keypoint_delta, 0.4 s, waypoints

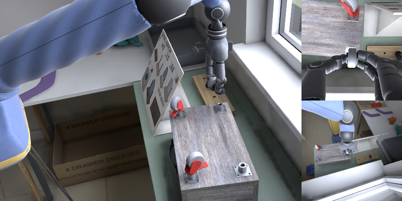R 138 652 989, -4 100 -2, -7 2 100, 23, tips 0 -23 175, 15 22 178, -15 23 178. Camera 1657, -8 57 82, 99 14 0

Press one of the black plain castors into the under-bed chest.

R498519492497501515500501486t500528487i500476491m500476491
